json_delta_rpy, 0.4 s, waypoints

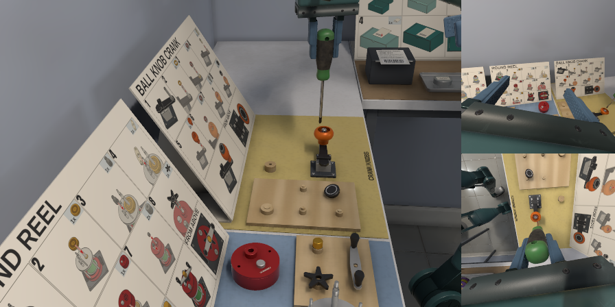R 443 -274 236, 0 1 -100, 98 -21 0, 32. L 498 167 409, 85 -47 -24, -52 -82 -24, 110. Camera 800 538 546, -16 -84 -52, -97 22 -5

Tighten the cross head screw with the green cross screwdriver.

{"right": {"position": {"x": -4.7, "y": 12.1, "z": -5.0}, "rotation": {"roll": 0.1, "pitch": 0.0, "yaw": -0.2}, "grip": 0.26}, "left": {"position": {"x": 0.1, "y": 0.0, "z": 0.2}}}
